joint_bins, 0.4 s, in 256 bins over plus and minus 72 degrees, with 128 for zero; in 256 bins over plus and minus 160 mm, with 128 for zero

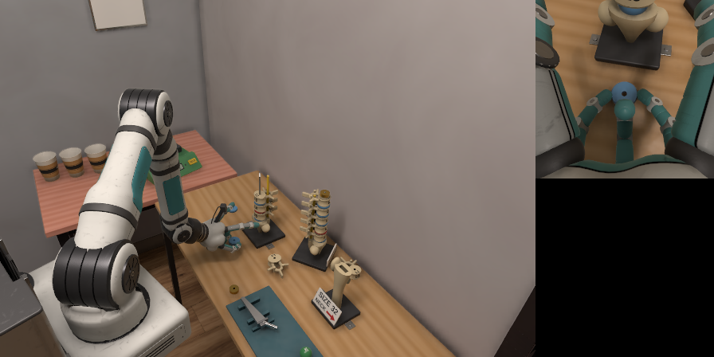R joints -39 57 118 -134 49 -40, 560 229 42, 78 -7 -62, -55 -54 -63, 92, tips 0 -115 132, 103 -33 136, 16 21 148, 12 -17 93, -26 -8 148. Torso joints 733. Base. Camera -75 -541 963, 60 57 -56, 70 -72 1

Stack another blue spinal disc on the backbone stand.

132 101 133 154 105 98 146 128 128 128 128 128 128 128 128 128 128 128 128 128 128 128 128 128 128 128
